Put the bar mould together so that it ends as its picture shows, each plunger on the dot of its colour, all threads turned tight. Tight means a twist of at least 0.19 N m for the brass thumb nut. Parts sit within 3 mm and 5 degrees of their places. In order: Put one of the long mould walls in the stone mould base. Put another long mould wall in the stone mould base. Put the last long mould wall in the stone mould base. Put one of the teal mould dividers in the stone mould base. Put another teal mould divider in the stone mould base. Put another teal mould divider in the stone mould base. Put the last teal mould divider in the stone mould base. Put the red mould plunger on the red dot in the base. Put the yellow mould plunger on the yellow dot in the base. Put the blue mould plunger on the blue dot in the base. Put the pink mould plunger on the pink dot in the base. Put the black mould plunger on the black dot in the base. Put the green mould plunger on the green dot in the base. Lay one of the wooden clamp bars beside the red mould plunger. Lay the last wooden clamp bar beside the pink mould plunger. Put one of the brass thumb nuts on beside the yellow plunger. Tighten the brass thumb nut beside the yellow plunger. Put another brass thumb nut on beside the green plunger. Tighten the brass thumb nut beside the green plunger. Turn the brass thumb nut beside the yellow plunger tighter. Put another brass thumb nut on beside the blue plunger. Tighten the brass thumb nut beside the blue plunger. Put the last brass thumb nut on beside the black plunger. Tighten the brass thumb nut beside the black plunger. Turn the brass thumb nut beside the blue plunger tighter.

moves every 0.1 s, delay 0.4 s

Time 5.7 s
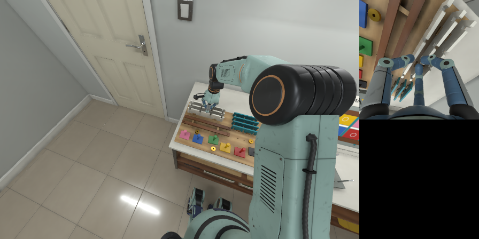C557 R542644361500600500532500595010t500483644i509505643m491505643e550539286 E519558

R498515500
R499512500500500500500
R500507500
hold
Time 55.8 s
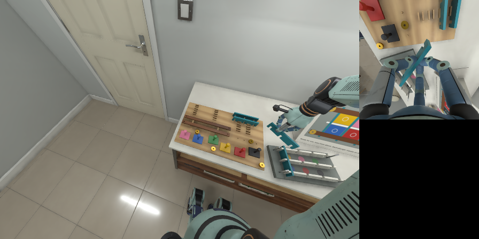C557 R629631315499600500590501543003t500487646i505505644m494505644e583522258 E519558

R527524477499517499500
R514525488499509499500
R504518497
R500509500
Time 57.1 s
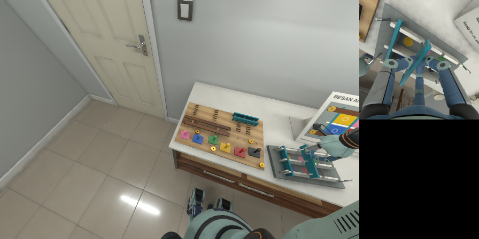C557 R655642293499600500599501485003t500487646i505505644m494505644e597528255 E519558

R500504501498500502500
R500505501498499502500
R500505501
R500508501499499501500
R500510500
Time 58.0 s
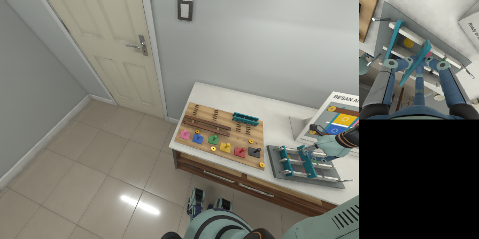C557 R655646293496600497599503487003t500487646i505505644m494505644e600531257 E519558

R500507500
R500508500
R500509500
R500508500
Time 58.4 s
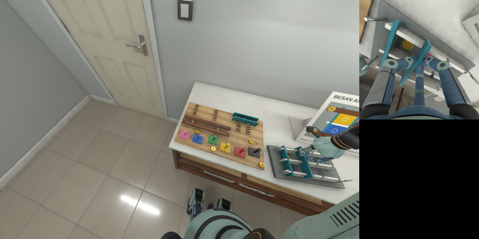C557 R655650293496600497599503487003t500487646i505505644m494505644e601533258 E519558

R500505500
R500502500
hold
hold
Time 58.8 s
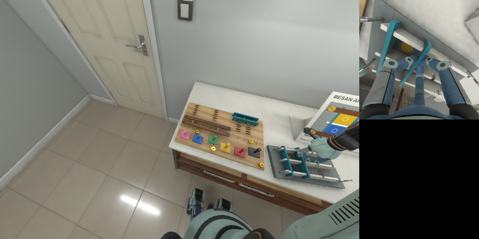C557 R655653293496600497599503487003t500487646i505505644m494505644e602534259 E519558

Rt500512494i488492491m512492492
Rt500501500i499500500m501500500
Rt500498500i502501500m498501500
Rt500496500i503502500m497502500
Rt500497499i503502499m497502499
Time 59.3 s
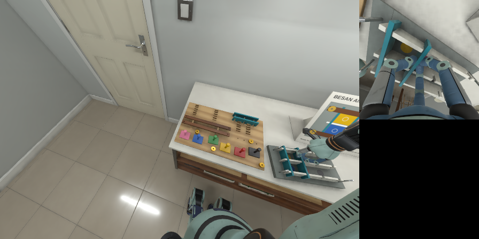C557 R655653293496600497599503487003t500487646i505505644m494505644e602534259 E519558

Rm498501500
Rt500500499i503501501
Rt500501500i503501501
Ri504501501m499500500
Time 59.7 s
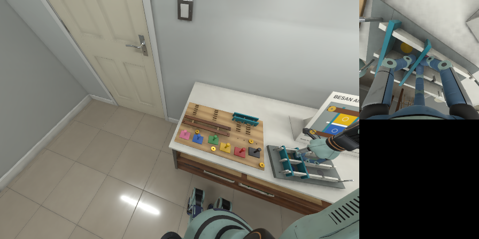C557 R655653293496600497599503487010t500483646i507507644m491507644e602534259 E519558

Ri504501501
R500500500i504501502
hold
R500492501
R500479501
R493468508500495500500t500499500i503501500m498501501
R481463520501487500500i504501501m496501502
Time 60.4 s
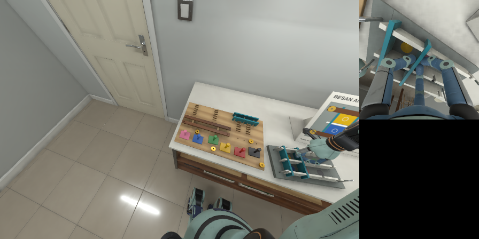C557 R655653293497600497599503487012t500483646i509508644m490507644e602534259 E519558

R469470532501479500500t500498500m495501502
R460484540501473500500t500499501i503501501m496501502
R457496545501471500500
R455500547501470501500
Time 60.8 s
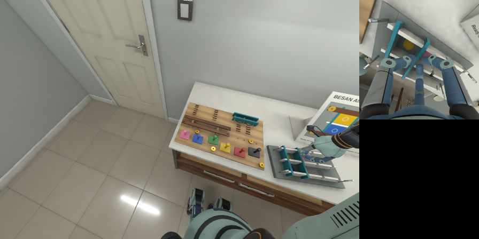C557 R653643296497600497600503492015t500483646i512509645m489508644e596529258 E519558

R456501545501470501500
R456501546502470500500i501500500
R456500547502470500500
R455500546501470500500
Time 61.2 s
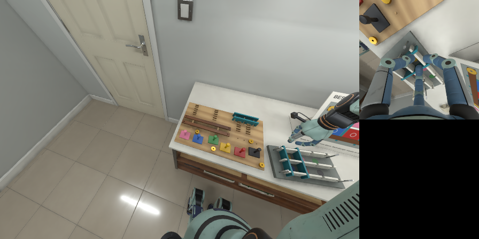C557 R635637313498600498595502532021t500481647i516510646m485509646e586527263 E519558

R455501546501470500500
R456504545501470500500
R462511539501474500500
R474522527501483500500
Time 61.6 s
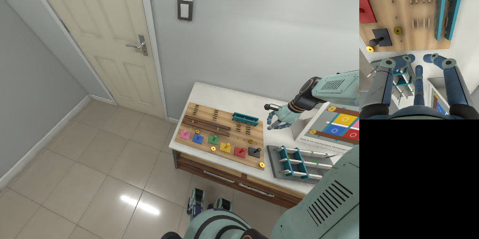C557 R616637333499600499571501570021t500481647i516510646m484509646e579529271 E519558

R486526515501491500500
R495523505501496501500
R499514501
R501506499501500500500
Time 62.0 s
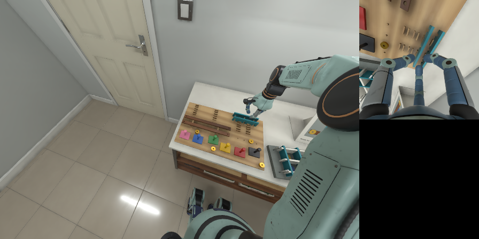C557 R599641350500600499538501593021t500481647i517510646m484509646e574536280 E519558

hold
R500500500
hold
hold
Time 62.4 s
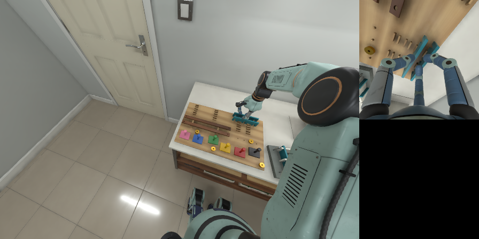C557 R596649352500600500532500595021t500481647i517510646m484509646e574540283 E519558

hold
R499508500
R499515500
R499517500
R500514500
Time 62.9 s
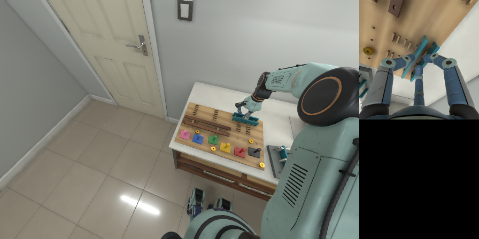C557 R596649352500600500532500595021t500481647i517510646m484509646e574539283 E519558

R500508500
hold
R500500500
hold
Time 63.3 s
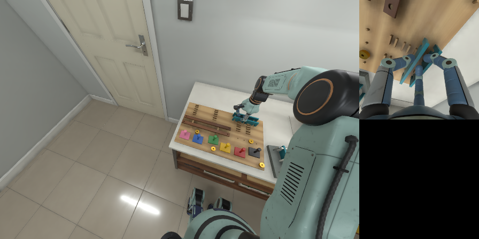C557 R596655352500600500532500595021t500481647i517510646m484509646e574542285 E519558

Rt500506500i496498500m504498500
hold
Rt500506500i496498500m504498500
Rt500501499i496497500
Ri496497500m500499500
Ri495497499
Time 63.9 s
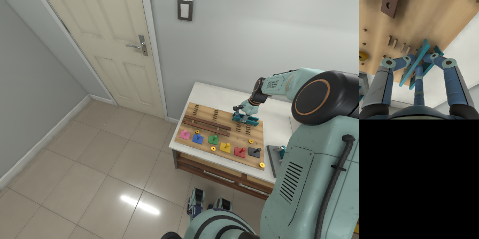C557 R596656352500600500532500595017t500484647i515509647m486508647e574543285 E519558

Ri495496500
Rt500506498i494496497m507496497
Rt500515492i485490489m518490489
Rt500523487i477485480m525485481
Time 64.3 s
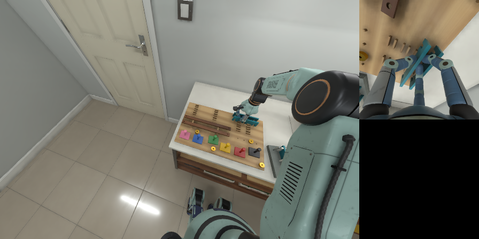C557 R596656352500600500532500595013t500485647i511507647m488508647e574543285 E519558

R500498500t500524485i477484480m522485482
R500486500i479484482m519485484
R500471500
R503456498500501500500t500522487
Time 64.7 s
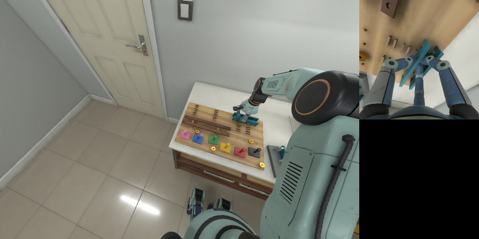C557 R596656352500600500532500595004t500487646i506506645m494506644e574543285 E519558

R508447494500504500500
R522456482500511500500t500523486i480483482m518484485
R535472470499519500500
R544487463499523501500
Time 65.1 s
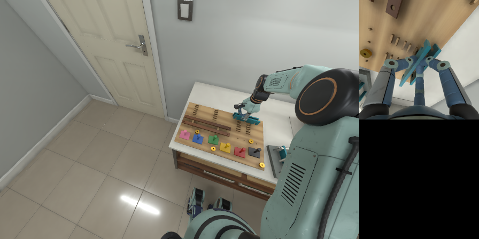C557 R596648352500600500532500595003t500487646i505505645m494505644e573537281 E519558

R547496461500525500500i481482482
R548499460500525500500
R547499460499525500500m517483485
R547500461499525500500
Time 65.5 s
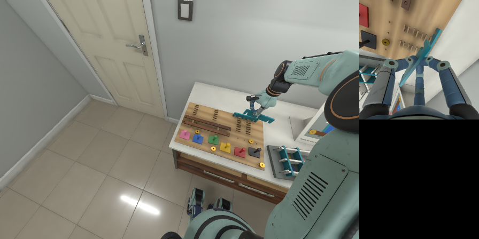C557 R607631343500600500551500586003t500487646i505505645m494505644e577529271 E519558

R547501462499525500500
R548500460499525499500i482481483m516483486
R546500461500524499500
R546500460500525500500
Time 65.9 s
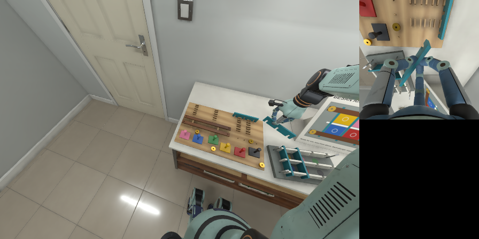C557 R627631327499600500579500562003t500487646i505505645m494505644e584527264 E519558

R546501461499525500500
R548502460499525499500
R544505463499523499500
R535514471500518499500t500524485i483481483m515483486
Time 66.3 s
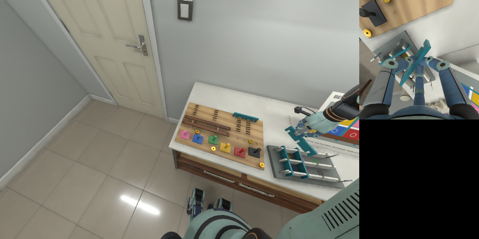C557 R648631310499600501596500529003t500487646i505505645m494505644e593527258 E519558

R523523481500512500500
R511523492500506500500
R503518498m514483487
R500509500
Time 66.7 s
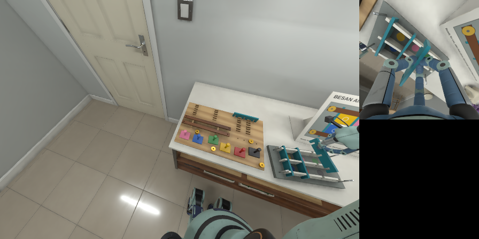C557 R668633294499600500600501493003t500487646i505505645m494505644e603532254 E519558

R499503500i484480484
hold
Rm513483488
hold
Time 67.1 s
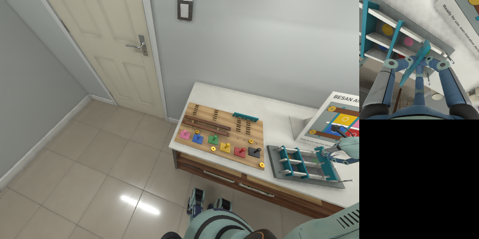C557 R672642290499600500599501485003t500487646i505505645m494505644e607535255 E519558

hold
R500502501498500500500t500525484i485480484m512482488
R500503501497500501500
R500504502497500501500
R500504501498499501500
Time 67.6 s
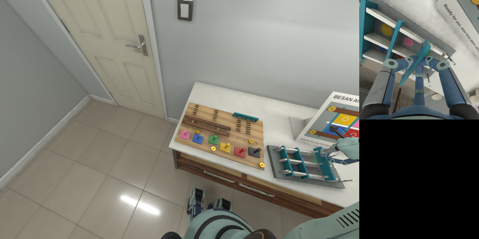C557 R672642291499600500599501485003t500487646i505505645m494505644e607535255 E519558

R500507501i486480485m511482489
R500510500
R500511500
R500510500
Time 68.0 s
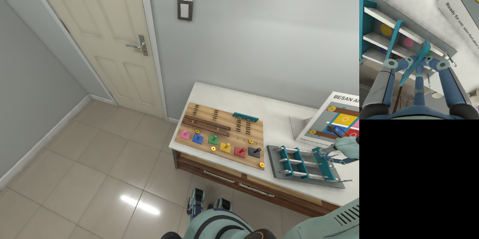C557 R672643291498600496599501486003t500487646i505505645m494505644e608537256 E519558

R500508500
R500506500i487479485m510482489
R500507500
R500508500
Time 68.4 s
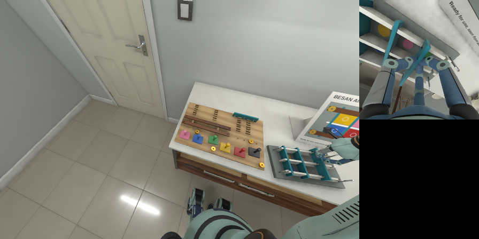C557 R672648291498600496599502486003t500487646i506504645m494504644e609539257 E519558

R500509500
R500508500t501526483m509482490
R500505500
hold
